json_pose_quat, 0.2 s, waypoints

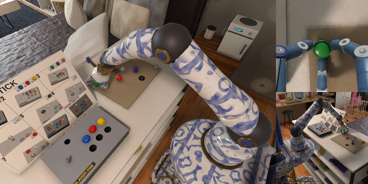R 715 35 859, 49 1 -87, -42 -88 -25, 36, tips 0 -26 146, 22 13 146, -23 13 146. Base. Camera 205 365 1505, 36 -50 -79, -80 -60 3
{"arm": {"position": [0.715, 0.035, 0.859], "rotation": [0.069, -0.937, 0.240, -0.245], "gripper": 0.036, "thumb": [0.000, -0.026, 0.146], "index": [0.022, 0.013, 0.146], "middle": [-0.023, 0.013, 0.146]}, "base": [0.000, 0.000, 0.000]}

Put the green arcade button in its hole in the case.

{"arm": {"position": [0.716, 0.035, 0.857], "rotation": [0.069, -0.937, 0.240, -0.246], "gripper": 0.038, "thumb": [0.000, -0.027, 0.146], "index": [0.023, 0.014, 0.146], "middle": [-0.023, 0.013, 0.147]}}
